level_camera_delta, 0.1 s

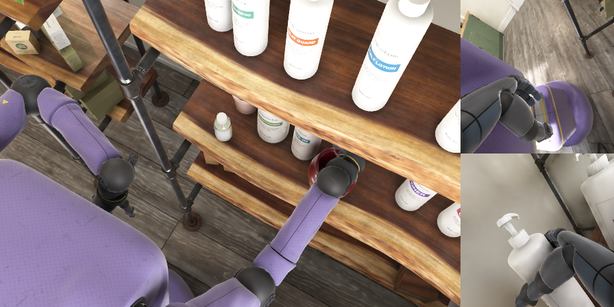R 289 1066 503, 4 23 97, 100 -2 -4, 83, tips 16 -12 104, 26 92 107, 7 92 107. L -316 1137 287, 28 92 -27, 96 -29 1, 46, tips 17 -9 106, 26 -71 107, 7 -71 107. Camera 1879, -4 93 36, 100 4 0

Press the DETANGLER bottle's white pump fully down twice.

R501475500500500501500t500500500i500500500m500500500 L500500500500500500499t500500500i500500500m500500500
